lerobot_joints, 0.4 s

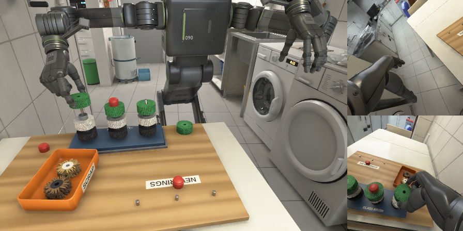R joints 108 97 -104 107 89 -49 30, 437 -464 177, 8 33 -94, 97 -23 0, 33, tips 14 14 124, 15 79 125, 6 45 63, -10 43 56, -22 42 51. L joints 82 47 -57 119 59 -99 60, 481 183 259, 0 0 -100, -100 0 0, 96, tips 15 12 123, 21 -106 124, 4 -106 125, -13 -107 122, -28 -104 102. Torso joints 247. Base. Camera 1007 -305 421, -85 18 -49, 20 98 1
{"right_j1.pos": 108.3, "right_j2.pos": 96.9, "right_j3.pos": -103.7, "right_j4.pos": 106.9, "right_j5.pos": 89.2, "right_j6.pos": -48.9, "right_j7.pos": 29.9, "right_grip.pos": 34, "right_thumb_x.pos": 14.5, "right_thumb_y.pos": 14.0, "right_thumb_z.pos": 124.0, "right_index_x.pos": 14.8, "right_index_y.pos": 78.8, "right_index_z.pos": 125.2, "right_middle_x.pos": 6.2, "right_middle_y.pos": 44.8, "right_middle_z.pos": 63.0, "right_ring_x.pos": -10.4, "right_ring_y.pos": 42.7, "right_ring_z.pos": 56.0, "right_little_x.pos": -22.2, "right_little_y.pos": 42.1, "right_little_z.pos": 50.7, "left_j1.pos": 82.3, "left_j2.pos": 46.7, "left_j3.pos": -56.6, "left_j4.pos": 119.0, "left_j5.pos": 59.2, "left_j6.pos": -99.4, "left_j7.pos": 59.9, "left_grip.pos": 100, "left_thumb_x.pos": 15.1, "left_thumb_y.pos": 12.0, "left_thumb_z.pos": 123.1, "left_index_x.pos": 21.1, "left_index_y.pos": -105.7, "left_index_z.pos": 124.2, "left_middle_x.pos": 4.0, "left_middle_y.pos": -106.2, "left_middle_z.pos": 125.3, "left_ring_x.pos": -12.5, "left_ring_y.pos": -106.9, "left_ring_z.pos": 121.5, "left_little_x.pos": -28.1, "left_little_y.pos": -104.4, "left_little_z.pos": 102.2, "t1.pos": 247.0, "forward.pos": 0.0, "left.pos": 0.0, "turn_left.pos": 0.0}

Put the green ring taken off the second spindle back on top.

{"right_j1.pos": 105.3, "right_j2.pos": 96.7, "right_j3.pos": -106.1, "right_j4.pos": 106.5, "right_j5.pos": 88.1, "right_j6.pos": -43.5, "right_j7.pos": 29.7, "right_grip.pos": 18, "right_thumb_x.pos": 15.0, "right_thumb_y.pos": 29.0, "right_thumb_z.pos": 122.0, "right_index_x.pos": 16.2, "right_index_y.pos": 64.2, "right_index_z.pos": 123.3, "right_middle_x.pos": 6.3, "right_middle_y.pos": 44.9, "right_middle_z.pos": 62.9, "right_ring_x.pos": -10.7, "right_ring_y.pos": 42.3, "right_ring_z.pos": 55.9, "right_little_x.pos": -21.8, "right_little_y.pos": 42.1, "right_little_z.pos": 50.6, "left_j1.pos": 82.3, "left_j2.pos": 46.7, "left_j3.pos": -56.6, "left_j4.pos": 119.0, "left_j5.pos": 59.2, "left_j6.pos": -99.4, "left_j7.pos": 59.9, "left_grip.pos": 100, "left_thumb_x.pos": 15.0, "left_thumb_y.pos": 12.0, "left_thumb_z.pos": 123.1, "left_index_x.pos": 21.1, "left_index_y.pos": -105.6, "left_index_z.pos": 124.2, "left_middle_x.pos": 3.9, "left_middle_y.pos": -106.2, "left_middle_z.pos": 125.3, "left_ring_x.pos": -12.6, "left_ring_y.pos": -106.9, "left_ring_z.pos": 121.5, "left_little_x.pos": -28.1, "left_little_y.pos": -104.4, "left_little_z.pos": 102.2, "t1.pos": 247.0, "forward.pos": 0.1, "left.pos": 0.0, "turn_left.pos": 0.0}
